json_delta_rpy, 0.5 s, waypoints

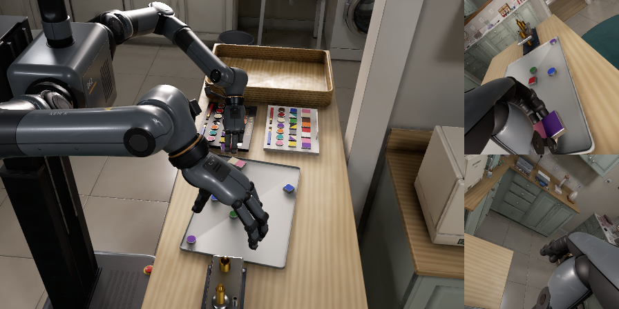R 503 -486 451, 0 0 -100, 94 -35 0, 96, tips 17 -13 122, 29 106 123, 6 107 125, -18 107 121. L 461 188 76, -3 -2 -100, -17 99 -2, 30, tips 17 -23 124, 26 -70 124, 6 -70 124, -13 -42 58. Base. Camera 534 -1025 1033, -4 77 -63, 100 7 2

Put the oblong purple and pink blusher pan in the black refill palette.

{"right": {"position": {"x": 0.0, "y": -0.1, "z": 0.0}}, "left": {"position": {"x": 10.1, "y": 50.9, "z": -0.7}, "rotation": {"roll": 1.2, "pitch": 0.7, "yaw": 36.5}, "grip": 0.16, "thumb": {"thumb_x": 0.9, "thumb_y": -7.0, "thumb_z": -1.1}, "index": {"index_x": 0.0, "index_y": 3.2, "index_z": -0.5}, "middle": {"middle_x": 0.0, "middle_y": 2.6, "middle_z": 0.0}, "ring": {"ring_x": 0.1, "ring_y": 0.0, "ring_z": -0.1}}, "base": {"forward": 0.0, "left": 0.2, "turn_left": 0.0}}
